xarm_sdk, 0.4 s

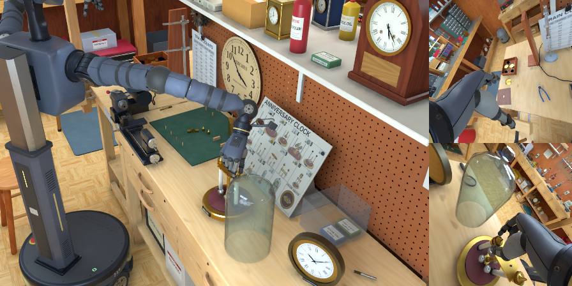R 33 -853 178, 0 -1 -100, -100 -2 0, 17, tips 19 24 125, 15 67 126, 6 44 64, -10 43 56, -22 41 52. L 541 175 456, 0 0 -100, -100 0 0, 96, tips 15 12 123, 21 -106 124, 4 -106 125, -13 -107 122, -28 -104 102. Base. Camera -1114 -1381 1111, 74 40 -54, 48 -88 0
right.set_servo_cartesian([32.7, -852.5, 177.6, -179.9, -0.4, -88.7])
right.set_gripper_position(148)
right.move_thumb(18.8, 24.0, 124.8)
right.move_index(15.2, 66.9, 125.6)
right.move_middle(6.4, 44.5, 63.5)
right.move_ring(-10.0, 42.9, 56.5)
right.move_little(-21.7, 41.4, 51.6)
left.set_servo_cartesian([540.5, 175.1, 456.1, 180.0, 0.0, -90.0])
left.set_gripper_position(850)
left.move_thumb(15.1, 12.0, 123.1)
left.move_index(21.1, -105.7, 124.2)
left.move_middle(4.0, -106.2, 125.3)
left.move_ring(-12.5, -106.9, 121.5)
left.move_little(-28.1, -104.4, 102.2)
base.move(0.0, 0.0, 0.0)

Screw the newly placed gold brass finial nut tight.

right.set_servo_cartesian([32.6, -852.8, 178.4, -180.0, -0.3, -60.3])
right.set_gripper_position(139)
right.move_thumb(16.3, 25.3, 124.8)
right.move_index(15.3, 68.3, 125.5)
right.move_middle(6.5, 43.5, 73.3)
right.move_ring(-9.9, 40.4, 65.3)
right.move_little(-21.7, 39.1, 56.9)
left.set_servo_cartesian([540.5, 175.3, 456.1, 180.0, 0.0, -90.0])
